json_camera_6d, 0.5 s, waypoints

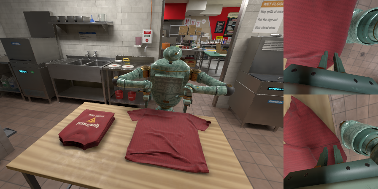R 43 105 1195, -1 90 44, 19 -43 88, 19. L 380 141 1133, -2 90 43, 19 -42 89, 19. Base. Camera 1467, 2 -90 -43
{"right": {"position": [0.043, 0.105, 1.195], "rotation": [-0.981, -0.092, 0.169, 0.192, -0.426, 0.884], "gripper": 0.019}, "left": {"position": [0.380, 0.141, 1.133], "rotation": [-0.981, -0.102, 0.167, 0.195, -0.419, 0.887], "gripper": 0.019}, "base": [0.000, 0.000, 0.000]}

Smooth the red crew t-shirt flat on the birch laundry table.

{"right": {"position": [0.048, 0.098, 1.162], "rotation": [-0.998, -0.041, -0.037, -0.020, -0.370, 0.929], "gripper": 0.037}, "left": {"position": [0.377, 0.133, 1.101], "rotation": [-0.919, -0.146, 0.366, 0.394, -0.323, 0.861], "gripper": 0.037}, "base": [0.000, 0.000, 0.000]}
